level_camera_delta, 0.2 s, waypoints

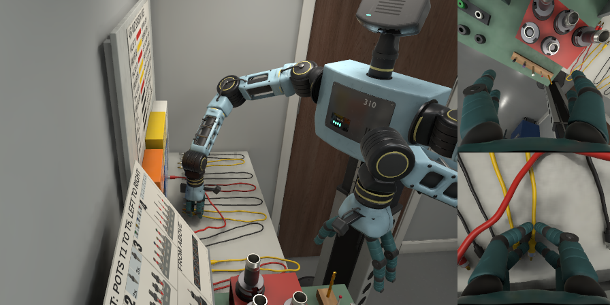R -79 824 987, 2 100 0, -11 0 -99, 1, tips 19 -8 132, 19 9 132, -19 9 131, -19 -15 131. L 257 471 459, 0 100 0, -60 0 80, 112, tips 19 66 131, 19 -66 131, -19 -66 131, -19 66 131. Base. Camera 1646, 3 49 87, 100 -5 0

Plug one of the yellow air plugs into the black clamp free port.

R500510499500500500528t500484498i500513498m500516500r500492500 L500500499 B500500500
